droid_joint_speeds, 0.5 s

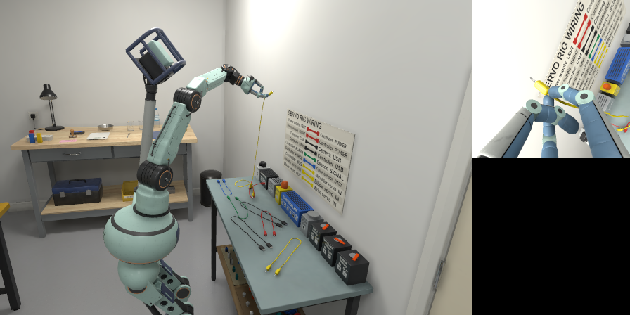R joints -47 21 51 -65 76 -116, 577 273 610, 84 -33 -43, -43 9 -90, 14, tips 0 29 102, 8 0 143, -8 -1 143. Torso joints 266. Base. Camera 4 -1278 795, 24 92 -32, 97 -25 3

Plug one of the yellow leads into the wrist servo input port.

[-0.01, -0.25, 0.16, 0.15, -0.17, -0.26, 0.92, 0.000, 0.000, 0.000, 0.000, 0.000, 0.000, 0.000, 0.000, 0.000, 0.000, 0.000, 0.000, 0.000]
